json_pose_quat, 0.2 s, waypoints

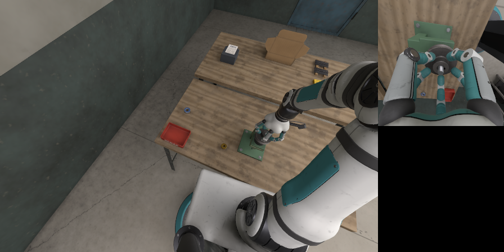R 466 -36 229, -1 0 -100, -61 79 0, 49, tips 0 -33 146, 31 -10 146, 19 26 147, -19 26 147, -31 -10 146. Camera 5 209 924, 47 16 -87, 33 -94 0
{"arm": {"position": [0.466, -0.036, 0.229], "rotation": [0.003, 0.322, -0.947, 0.000], "gripper": 0.049, "thumb": [0.000, -0.033, 0.146], "index": [0.031, -0.010, 0.146], "middle": [0.019, 0.026, 0.147], "ring": [-0.019, 0.026, 0.147], "little": [-0.031, -0.010, 0.146]}}

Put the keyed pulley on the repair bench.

{"arm": {"position": [0.467, -0.035, 0.224], "rotation": [-0.001, 0.322, -0.947, -0.001], "gripper": 0.032, "thumb": [0.000, -0.023, 0.146], "index": [0.022, -0.007, 0.146], "middle": [0.013, 0.018, 0.147], "ring": [-0.013, 0.018, 0.147], "little": [-0.022, -0.007, 0.147]}}
